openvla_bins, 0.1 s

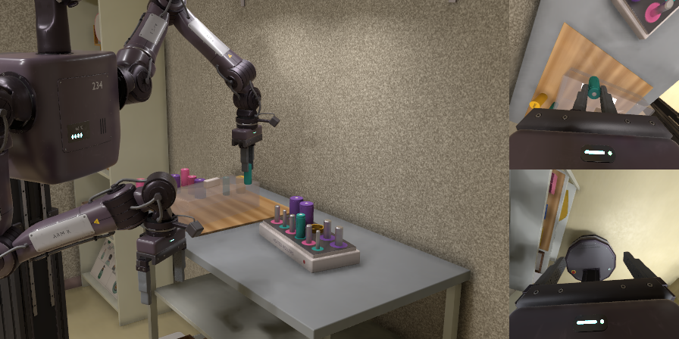R -190 244 1255, 0 97 25, -45 22 -87, 110. L -21 -9 1814, 0 97 26, -45 23 -86, 22. Base. Camera 605, 0 -97 -25

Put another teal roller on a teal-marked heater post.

128 128 128 128 128 128 255 136 133 111 128 128 128 29 128 128 128
